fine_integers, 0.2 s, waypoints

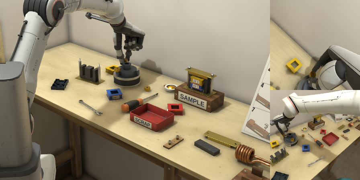R 712 -375 91, 0 -1 -100, 80 -60 1, 9, tips 21 44 176, 23 86 178, 9 63 91, -14 58 81, -31 59 73. Base. Camera -1066 -262 799, 90 -8 -43, -8 -100 1
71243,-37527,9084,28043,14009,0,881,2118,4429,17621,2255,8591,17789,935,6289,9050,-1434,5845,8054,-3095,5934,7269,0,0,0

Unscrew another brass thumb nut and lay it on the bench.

71251,-37574,9177,28009,14121,143,0,2152,5501,17409,2407,7440,17457,934,6336,8858,-1434,6040,7909,-3016,5903,7297,3,-9,-6
